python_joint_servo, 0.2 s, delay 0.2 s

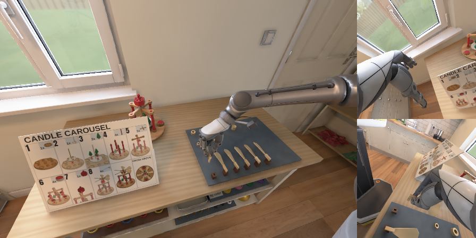R joints 80 77 -88 127 128 -46 -42, 441 -189 913, -25 4 -97, -1 100 4, 0, tips 17 41 134, 18 60 136, 7 48 69, -11 45 61. L joints 63 123 -37 129 99 -71 51, 455 481 1227, 0 -1 -100, -97 -26 0, 104, tips 9 10 133, 25 -112 135, 6 -113 135, -11 -113 131. Torso joints 680. Base. Camera 136 -13 1386, 74 -12 -66, -16 -99 0
right.servo_j([1.394, 1.347, -1.528, 2.215, 2.229, -0.800, -0.725])
right.gripper.move(0.000)
right.move_thumb(0.017, 0.041, 0.134)
right.move_index(0.018, 0.060, 0.136)
right.move_middle(0.007, 0.048, 0.069)
right.move_ring(-0.011, 0.045, 0.061)
left.servo_j([1.095, 2.141, -0.654, 2.257, 1.736, -1.244, 0.896])
left.gripper.move(0.104)
left.move_thumb(0.009, 0.010, 0.133)
left.move_index(0.025, -0.112, 0.135)
left.move_middle(0.006, -0.113, 0.135)
left.move_ring(-0.011, -0.113, 0.131)
torso.move(0.680)
base.move(0.000, 0.000, 0.000)

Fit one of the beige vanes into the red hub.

right.servo_j([1.521, 1.222, -1.528, 2.089, 2.230, -0.747, -0.503])
right.move_thumb(0.018, 0.053, 0.130)
right.move_index(0.020, 0.046, 0.131)
right.move_middle(0.007, 0.048, 0.068)
right.move_ring(-0.011, 0.046, 0.061)
left.servo_j([1.095, 2.144, -0.657, 2.260, 1.736, -1.239, 0.897])
torso.move(0.681)
